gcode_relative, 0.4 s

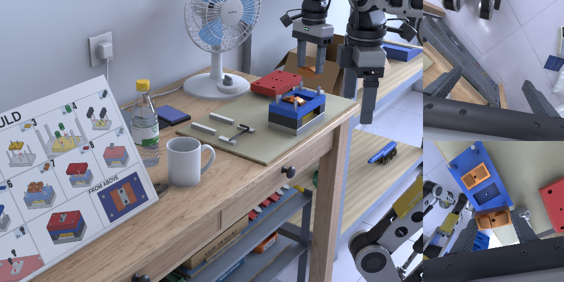R 316 -320 158, 2 7 -100, 54 -84 -5, 60. L 339 219 283, 0 0 -100, 0 100 0, 110. Base. Camera 668 1279 754, -5 -89 -46, -100 5 0

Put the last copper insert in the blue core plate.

T1 G91 G1 X18.4 Y25.9 Z-34.0 A0.5 B-1.6 C14.5 S49.5
